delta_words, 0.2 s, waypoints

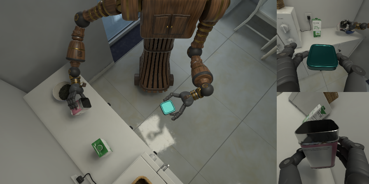R -389 1114 286, 20 10 -97, -53 -83 -19, 68, tips 0 -49 145, 23 36 147, 0 37 147, -23 37 147. L 178 1033 260, -88 35 -33, -36 0 93, 74, tips 0 46 145, 23 -77 145, 0 -46 146, -23 -77 145. Camera 1249, 0 95 32, 100 0 0

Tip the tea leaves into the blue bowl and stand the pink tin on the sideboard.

R right 16 down 7 near 6 tipaway 3 tipright 9 close 15t500529496i500485497m500485497r500485497 L left 1 near 1 close 15t500456486i500500500m500563472r500500500
